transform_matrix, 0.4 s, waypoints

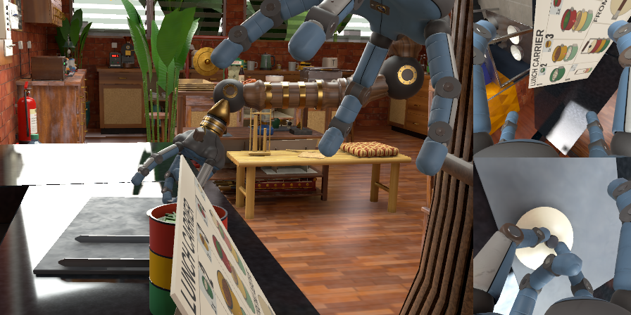R 608 -69 49, 45 33 -83, 59 -81 0, 16, tips 0 -18 178, 109 0 179, 0 18 180, 26 0 113. L 413 703 355, 54 29 -79, -27 -83 -49, 195, tips 0 110 179, 110 0 179, 0 -110 179, -110 0 179. Camera 509 1239 404, -3 -98 -19, -100 3 2
right matrix: 0.670 0.589 0.453 0.608 0.490 -0.808 0.326 -0.069 0.558 0.004 -0.830 0.049; gripper: 0.016; thumb: 0.000 -0.018 0.178; index: 0.109 0.000 0.179; middle: 0.000 0.018 0.180; ring: 0.026 0.000 0.113
left matrix: 0.800 -0.268 0.537 0.413 -0.473 -0.832 0.289 0.703 0.369 -0.485 -0.793 0.355; gripper: 0.195; thumb: 0.000 0.110 0.179; index: 0.110 0.000 0.179; middle: 0.000 -0.110 0.179; ring: -0.110 0.000 0.179

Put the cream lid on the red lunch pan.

right matrix: 0.668 0.592 0.451 0.605 0.493 -0.806 0.328 -0.043 0.558 0.004 -0.830 0.091; gripper: 0.002; thumb: 0.000 -0.011 0.175; middle: 0.000 0.008 0.174
left matrix: 0.800 -0.268 0.537 0.413 -0.473 -0.832 0.290 0.703 0.369 -0.486 -0.792 0.355
